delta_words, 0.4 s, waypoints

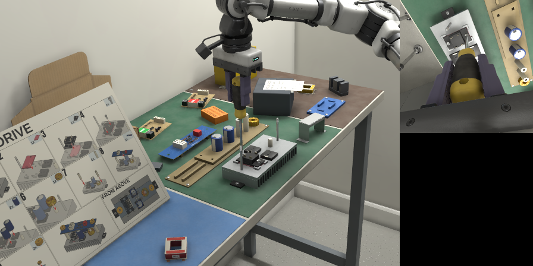R 54 497 1124, 0 100 0, -67 0 74, 31. Base. Camera 697, -3 46 89, 100 7 0

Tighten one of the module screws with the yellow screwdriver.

R down 6 away 1 cw 11 close 9
